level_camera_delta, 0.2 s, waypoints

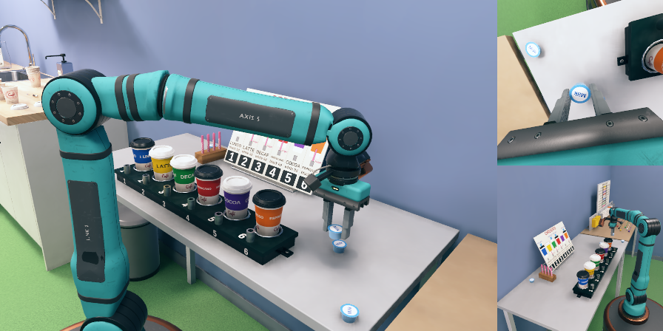R 203 449 748, 1 100 0, -72 1 70, 36. Base. Camera 572, 1 37 93, 100 -2 0

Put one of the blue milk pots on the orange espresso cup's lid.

R454462540501500501496 B500500500
